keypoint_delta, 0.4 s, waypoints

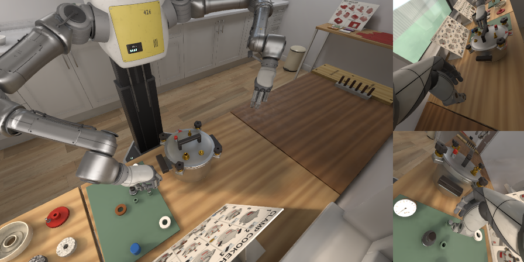R -173 629 334, 0 100 0, 92 0 40, 25, tips 15 30 134, 25 71 135, 7 71 135, -11 43 71. L 267 471 655, 0 100 0, 30 0 96, 32, tips 15 -27 135, 26 -74 136, 7 -75 136, -11 -43 71. Base. Camera 703, 1 71 71, 100 -2 0

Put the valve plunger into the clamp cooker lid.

R499537500506499503496500498t501504500i500496500m500496500r500500500 L500500500499500495502500503t500500500m500500500r500500500 B500500500
